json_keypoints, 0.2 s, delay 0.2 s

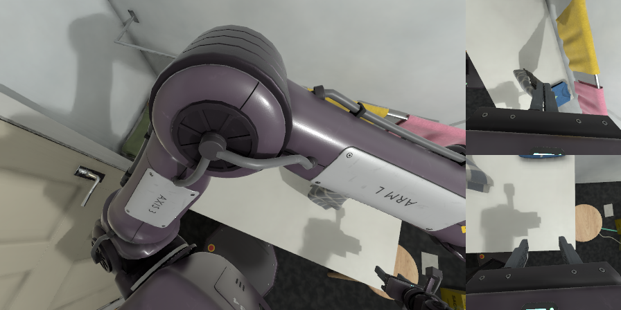R 443 -311 182, 26 14 -96, 46 -89 0, 56. L 514 16 509, 26 27 -93, 96 0 27, 2. Base. Camera 229 97 988, 16 29 -94, 73 -68 -9
{"right": {"points": [411.6, -327.6, 296.8, 425.5, -277.6, 182.2, 460.8, -344.9, 182.2]}, "left": {"points": [482.6, -17.0, 619.8, 524.1, 15.6, 511.5, 502.9, 15.6, 505.6]}, "base": [0.0, 0.0, 0.000]}

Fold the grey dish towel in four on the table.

{"right": {"points": [411.7, -326.3, 297.2, 425.6, -276.4, 182.5, 460.9, -343.7, 182.7]}, "left": {"points": [464.0, 24.4, 578.0, 514.4, 45.5, 470.7, 495.7, 45.3, 463.8]}, "base": [0.0, 0.1, 0.000]}
